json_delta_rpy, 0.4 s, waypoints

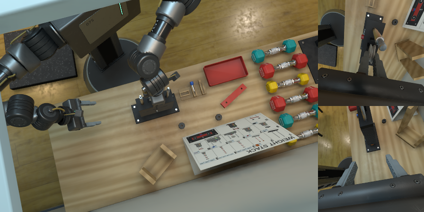R 389 -274 286, 26 59 -77, 91 -41 0, 72. L 493 -47 297, 0 0 -100, 91 -41 0, 11. Base. Camera 675 -189 1311, -14 12 -98, 65 76 0

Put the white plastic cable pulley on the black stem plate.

{"right": {"position": {"x": 0.0, "y": 0.3, "z": 0.1}}, "left": {"position": {"x": -0.1, "y": 0.6, "z": -6.3}, "rotation": {"roll": -0.1, "pitch": 0.0, "yaw": 0.0}, "grip": 0.00}}
